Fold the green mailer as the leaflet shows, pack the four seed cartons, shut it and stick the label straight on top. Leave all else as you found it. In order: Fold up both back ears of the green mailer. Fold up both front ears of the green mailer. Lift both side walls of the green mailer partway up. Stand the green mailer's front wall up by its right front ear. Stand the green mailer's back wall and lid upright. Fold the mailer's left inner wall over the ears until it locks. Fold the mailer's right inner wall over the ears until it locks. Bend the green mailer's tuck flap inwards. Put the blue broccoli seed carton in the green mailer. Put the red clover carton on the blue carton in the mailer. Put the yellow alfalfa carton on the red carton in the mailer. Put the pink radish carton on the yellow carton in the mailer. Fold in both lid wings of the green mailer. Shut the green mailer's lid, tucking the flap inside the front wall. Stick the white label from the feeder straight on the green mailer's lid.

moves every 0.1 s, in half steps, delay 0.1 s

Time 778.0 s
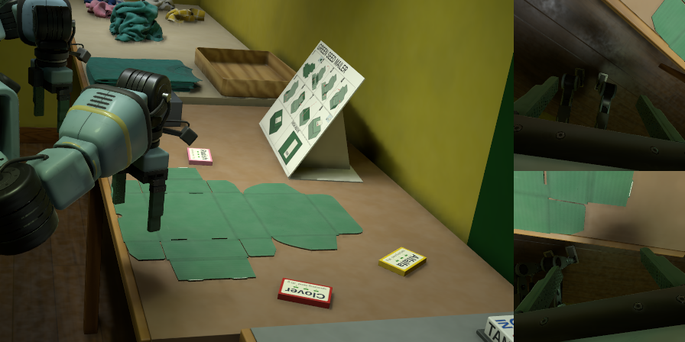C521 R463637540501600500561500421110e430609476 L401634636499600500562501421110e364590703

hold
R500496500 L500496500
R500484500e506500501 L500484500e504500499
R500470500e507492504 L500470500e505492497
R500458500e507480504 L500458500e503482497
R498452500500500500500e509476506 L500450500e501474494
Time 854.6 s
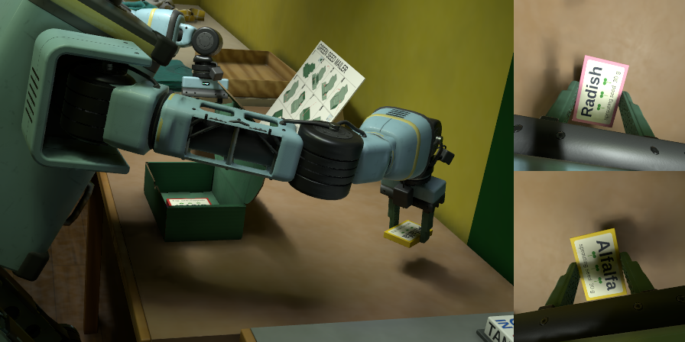C521 R589642573517597518574500433056e534588501 L481642691504597476401500487057e402585708

R428450448500530502500 L500460498
R414476440500536502500 L500486500
R410490437500538502500e479488417 L500500500
R414494440500536502500
R428496450500530502500
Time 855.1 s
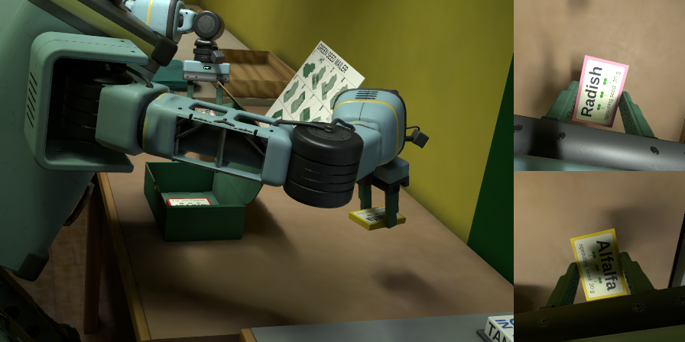C521 R568634558522597512549500413056e529583479 L481637690503597476401500487057e402583708

R445496462500524502500
R470498480500514502500
R489500493
hold
hold
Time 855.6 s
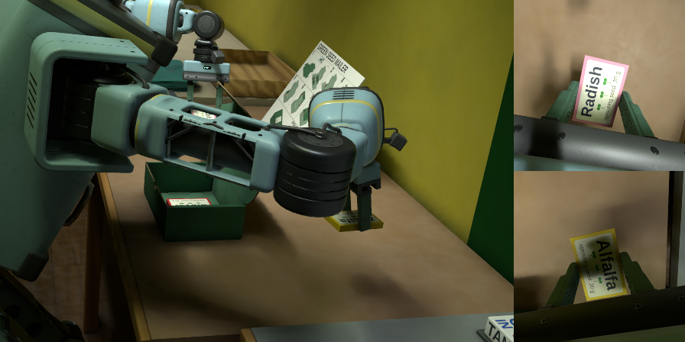C521 R560633553523597509539500408056e527583474 L481637691503597476401500487057e402583708

B499501500
B493504498
B482510494
B470516490
B459522486
B452527484
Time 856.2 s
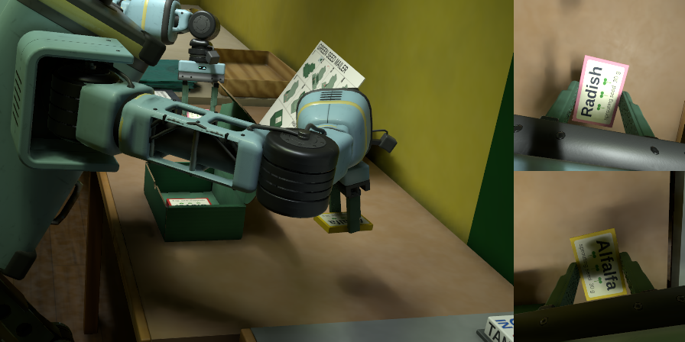C521 R550634551522597509537500407056e512583472 L474637690502597476401500489057e393583709

B448530483
R500500502 B447530482
B451527483
B457524485
B466519489
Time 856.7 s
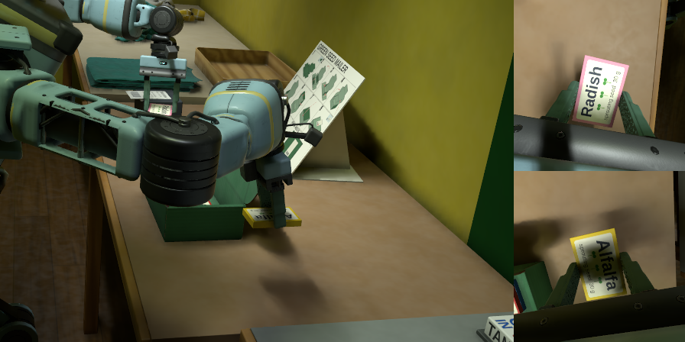C521 R517633546524597508531500405056e475583470 L450637690501597476400500496057e372583714

B477513492
B490506496
hold
hold
hold
